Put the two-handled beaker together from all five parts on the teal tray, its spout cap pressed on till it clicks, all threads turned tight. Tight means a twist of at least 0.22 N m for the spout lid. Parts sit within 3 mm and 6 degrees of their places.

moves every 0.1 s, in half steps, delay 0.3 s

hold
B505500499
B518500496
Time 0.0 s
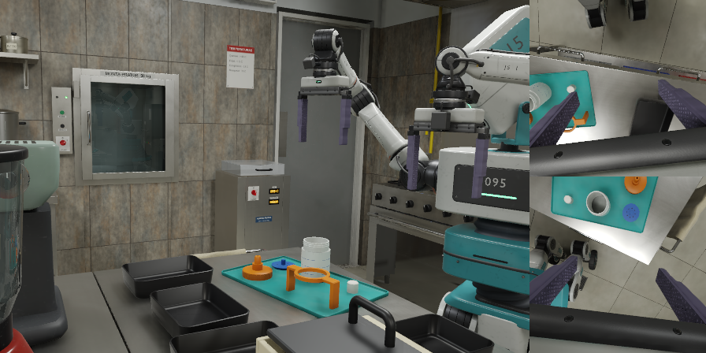C508 R540520571500600500429500570128e574487628 L596541496500600500571500430128e664486467

B532500493
B540500492
B536500493
B523500495
hold
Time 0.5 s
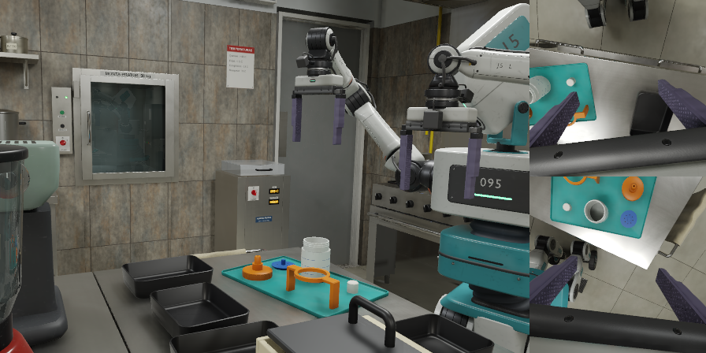C508 R534520566500600500430500571128e570487624 L589540491500600500570500429128e658486462

hold
hold
hold
hold
hold
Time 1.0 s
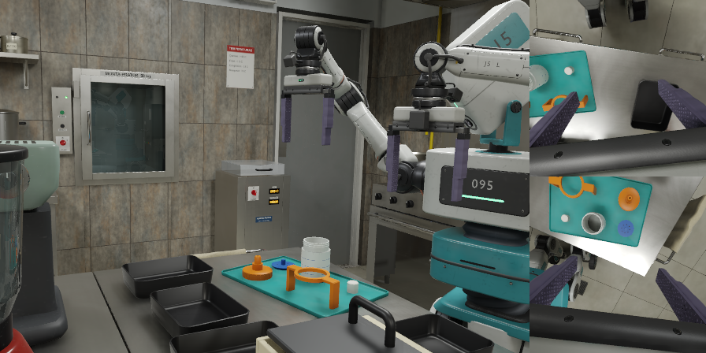C508 R528520562500600500431500572128e564487618 L582540486500600500570500428128e649486454

hold
R500522480500516500476 L501508508510488501484
R501546460500532500500 L499516516522472500500
R501566440500546500500 L500522520534460501500
R500578428500556500500 L498526524540454502500
R501584424500560500500e483490463 L496526526544450502500
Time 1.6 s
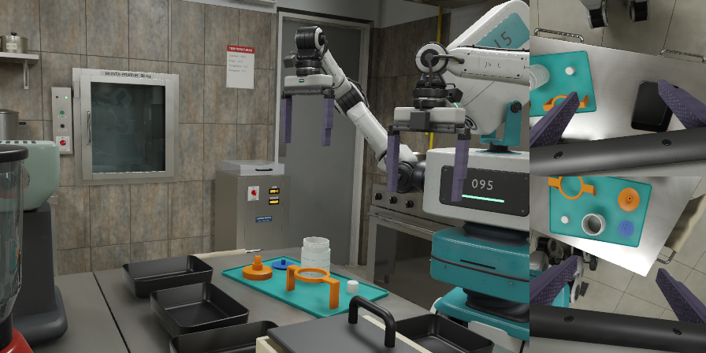C508 R528522561500600500434500575128e564487618 L582541487499600503572502431128e650487453

R501586422498560500500e467504463 L496524528544448500500e536546435
R501586422498562500500e451518462 L494524529544448500500
R501586422498562500500e440528457 L492524527544448502500e544558434
R501586422498562502500e443530451 L492522523544448502500
R499588420496562502500e447532444 L492520521544448502500
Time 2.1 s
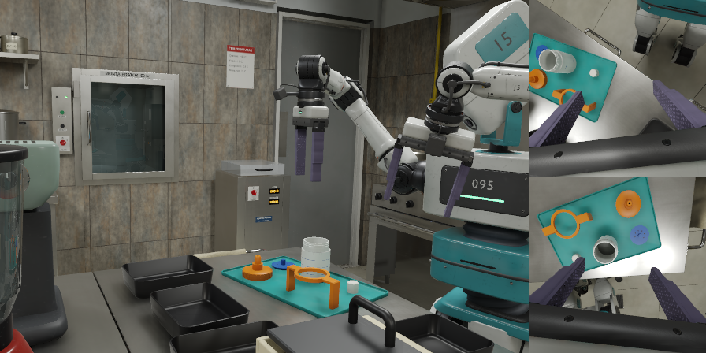C508 R529543542500600501480499598104e560485609 L581548493489592537594522473112e657495439

R501586420496562500500e446538438 L492518521544448502500
R501584422498560500500e446546436 L490518519544448502500
R500580428498556500500e456542436 L485516515544448502500
R500572436498552500500e467538443 L483516512544448502500
R499556448496542500500e480526452 L483516516544450502500
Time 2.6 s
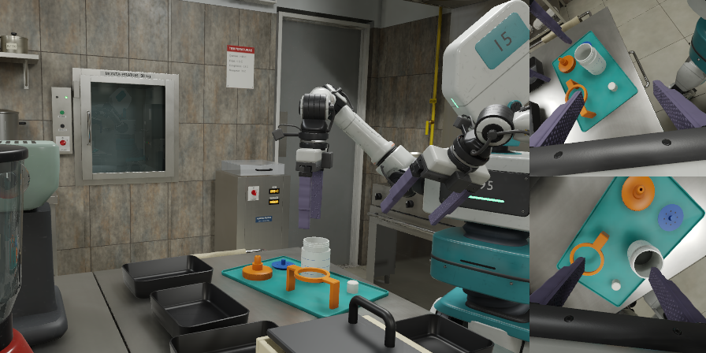C508 R530567520500600501538499593104e545493593 L579554500462571559592523532112e672507425

R499540462498528502500e491514463 L483522518540456502500
R498520480498514502500e496504480 L476544526524472502500
L469564537e413468538
L467562535e412494530
L470548525
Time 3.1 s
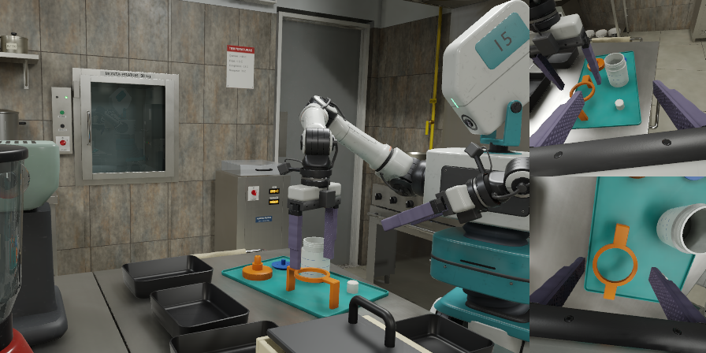C508 R530584505500600501573499568104e538501577 L575560504432545558565502576112e680504426

R500498500500500500500 L483524514
R500500500
hold
hold
R500518500
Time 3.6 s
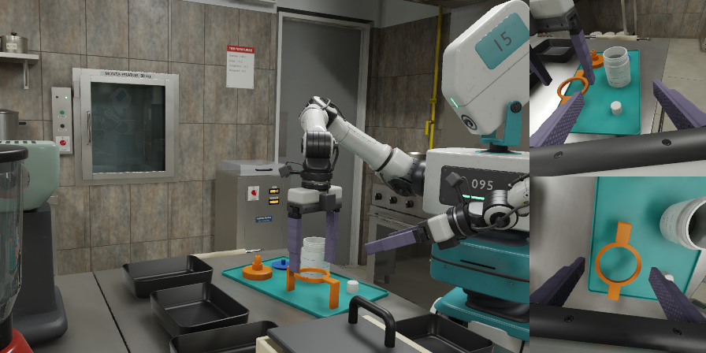C508 R530585504500600500574500567104e538501577 L568573511429542556562500578112e661501433

R500534502
R500538500
R500530500
R500518500
hold
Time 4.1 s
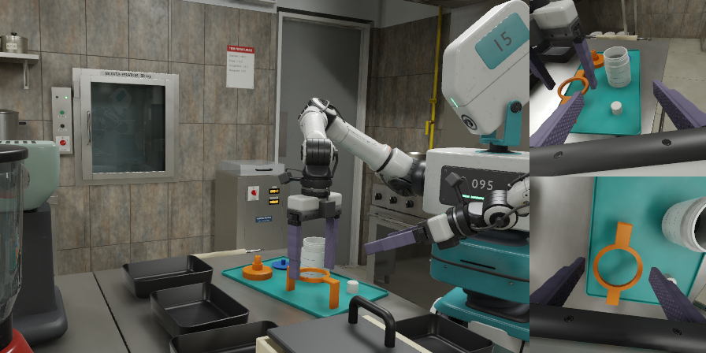C508 R530590504500600500574500567104e537502576 L568573511429543556562500578112e661500433

R500500500
R500500500500500500470
hold
hold
hold
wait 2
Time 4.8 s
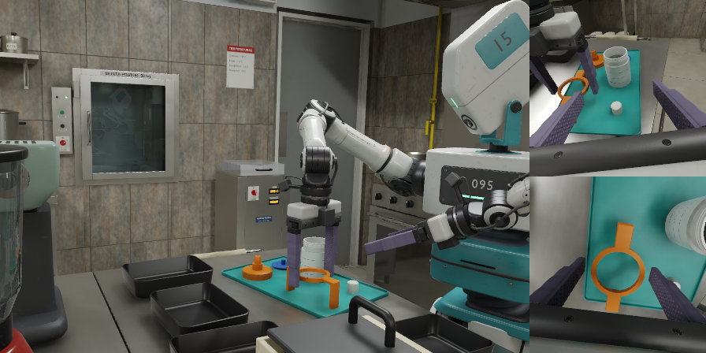C508 R530593504500600500574500567104e536503576 L568573511429543556562500578112e661500433

hold
hold
R500470500
R500438502
R503410508
R504400520e507488536
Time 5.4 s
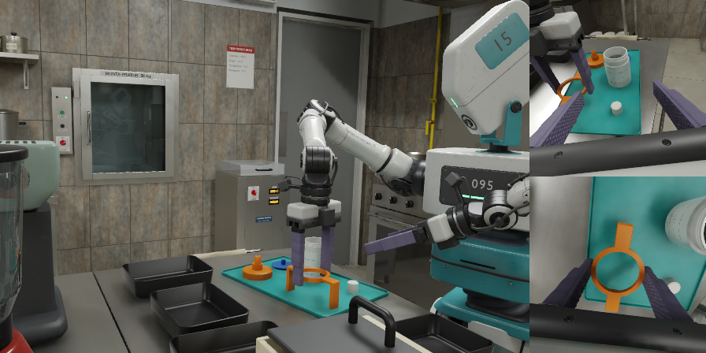C508 R530593504500600500574500567079e536503576 L568573511429543556562500578112e661500433

R508410549500494500500e501502562
R513434583500488500500e507506586
R519462603502482500500e513510601
R520492609502482498500e513524603
R517526597502484498500e508542592
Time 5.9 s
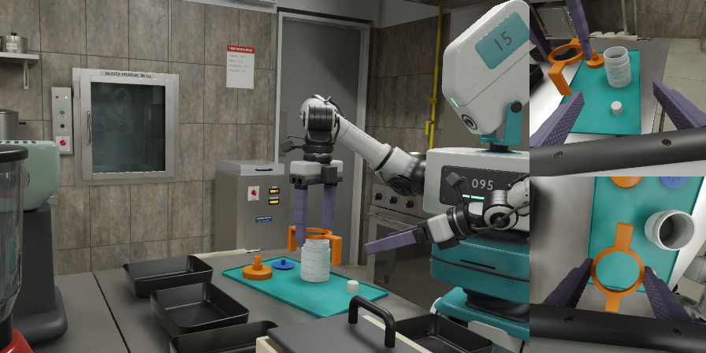C508 R532568515499600499571501570079e539500590 L568573511429543556562500578112e661501433

R513550575502488500500e502552570
R508554543e497540538
R506548518e495524514
R502530504502500498500
hold
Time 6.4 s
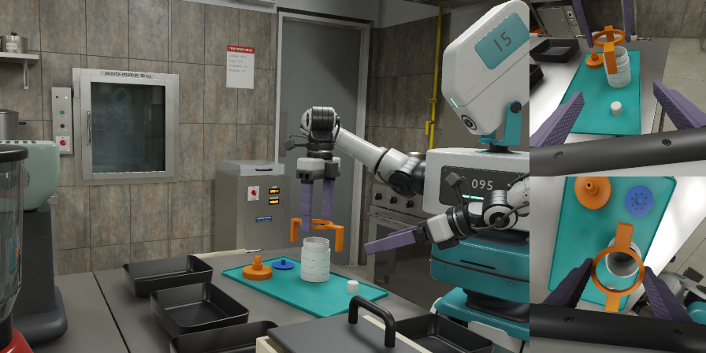C508 R535573536499600499562501578079e541508611 L568573511429543556562500578112e661501433

hold
hold
R500512500
R500526500
R500530500
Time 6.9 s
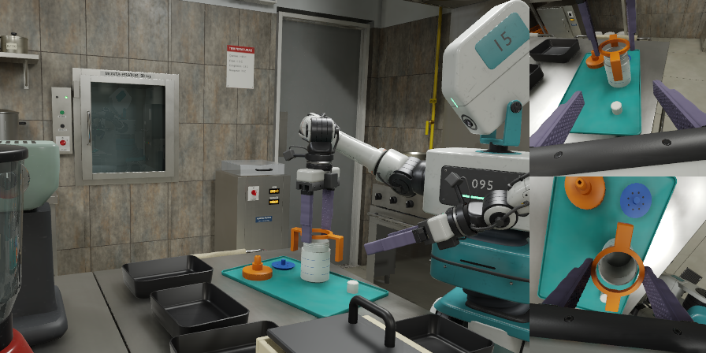C508 R535578537500600500562500578079e540511612 L568573511429543556562500578112e661500433

R500526502
R500524500
R500522500500500500519
R500514500
R500504500
